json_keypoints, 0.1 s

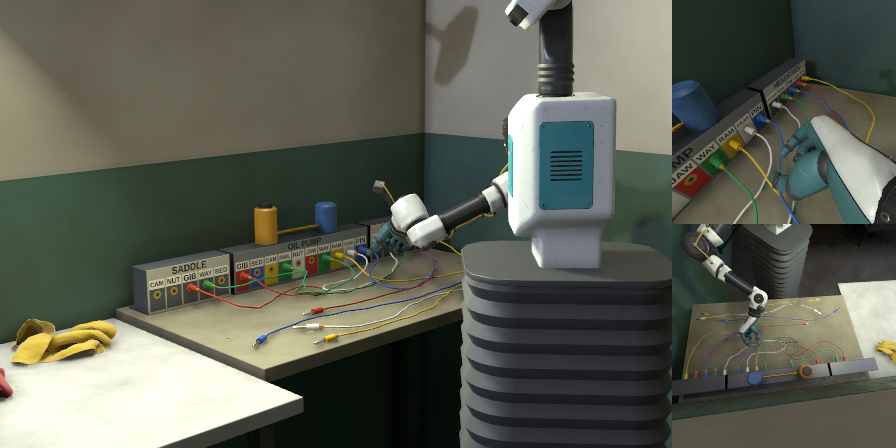R 356 -613 901, 63 -29 -72, -42 -91 0, 12, tips 15 28 124, 15 66 125, 7 43 74, -10 41 66, -21 39 59. Base. Camera 237 1723 1442, 9 -98 -20, -100 -9 -1
{"arm": {"points": [280.1, -577.4, 986.7, 362.9, -598.2, 901.0, 349.5, -627.0, 900.8], "thumb": [15.2, 27.6, 124.2], "index": [14.9, 65.5, 125.1], "middle": [6.6, 43.3, 73.9], "ring": [-10.0, 40.5, 65.7], "little": [-21.2, 39.5, 59.2]}, "base": [0.0, 0.0, 0.000]}

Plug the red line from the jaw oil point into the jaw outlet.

{"arm": {"points": [287.5, -551.6, 988.0, 372.5, -557.1, 902.0, 364.1, -588.1, 901.6], "thumb": [15.4, 27.2, 124.8], "index": [14.6, 65.7, 125.1], "middle": [6.6, 43.4, 73.5], "ring": [-10.1, 40.5, 65.7], "little": [-20.9, 39.5, 59.3]}, "base": [0.2, -0.1, 0.000]}
